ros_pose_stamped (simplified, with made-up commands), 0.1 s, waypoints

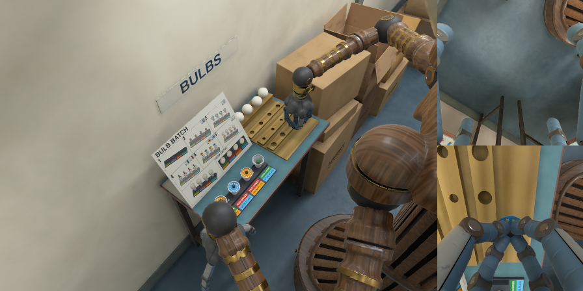R 534 -181 85, 0 0 -100, -72 69 0, 6, tips 0 -13 178, 13 0 179, 0 13 178, -12 0 179. L 318 538 262, 0 0 -100, 0 -100 0, 195, tips 0 110 179, 110 0 179, 0 -110 179, -110 0 179. Base. Camera 52 723 1219, 48 -40 -78, -74 -66 -11
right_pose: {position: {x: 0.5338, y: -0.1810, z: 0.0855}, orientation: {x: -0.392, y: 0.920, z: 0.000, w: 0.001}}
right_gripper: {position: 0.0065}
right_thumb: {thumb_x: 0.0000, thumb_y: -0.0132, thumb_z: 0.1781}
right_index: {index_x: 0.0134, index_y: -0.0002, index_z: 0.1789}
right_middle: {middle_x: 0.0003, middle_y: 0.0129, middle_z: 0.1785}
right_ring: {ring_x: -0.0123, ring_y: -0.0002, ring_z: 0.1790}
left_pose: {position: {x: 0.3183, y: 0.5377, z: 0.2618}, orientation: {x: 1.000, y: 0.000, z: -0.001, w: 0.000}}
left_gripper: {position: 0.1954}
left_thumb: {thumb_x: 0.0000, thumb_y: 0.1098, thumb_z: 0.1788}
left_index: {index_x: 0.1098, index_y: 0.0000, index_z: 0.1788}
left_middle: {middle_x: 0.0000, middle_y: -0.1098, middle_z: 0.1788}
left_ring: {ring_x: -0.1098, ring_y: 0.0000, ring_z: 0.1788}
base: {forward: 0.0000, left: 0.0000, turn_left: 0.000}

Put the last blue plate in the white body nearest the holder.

right_pose: {position: {x: 0.5398, y: -0.1089, z: 0.1012}, orientation: {x: -0.392, y: 0.920, z: -0.001, w: -0.002}}
right_gripper: {position: 0.0000}
right_thumb: {thumb_x: 0.0000, thumb_y: -0.0021, thumb_z: 0.1714}
right_index: {index_x: -0.0064, index_y: 0.0000, index_z: 0.1674}
right_middle: {middle_x: 0.0003, middle_y: -0.0041, middle_z: 0.1685}
right_ring: {ring_x: 0.0068, ring_y: 0.0000, ring_z: 0.1675}
left_pose: {position: {x: 0.3181, y: 0.5379, z: 0.2616}, orientation: {x: 1.000, y: 0.000, z: -0.001, w: 0.000}}
base: {forward: 0.0000, left: -0.0002, turn_left: 0.000}
